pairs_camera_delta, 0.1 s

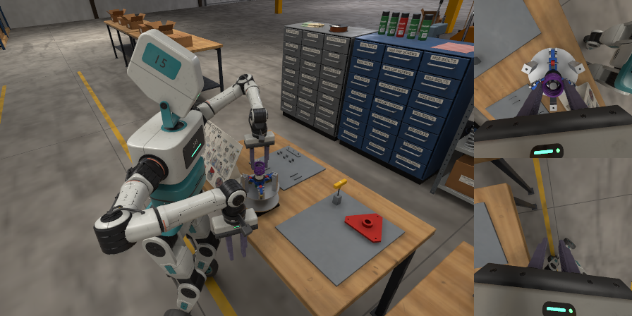R 1 310 904, 5 83 56, -96 19 -20, 30. L 105 36 1313, 5 82 56, -98 15 -13, 52. Base. Camera 1789, -5 -83 -56

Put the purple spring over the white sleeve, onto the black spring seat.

R: position x=+0 y=+0 z=+0 | L: position x=+1 y=+20 z=+14 rotation rx=+0.0 ry=+0.2 rz=-0.1 grip=-12 | base forward=+0 left=+0 turn_left=+0.0
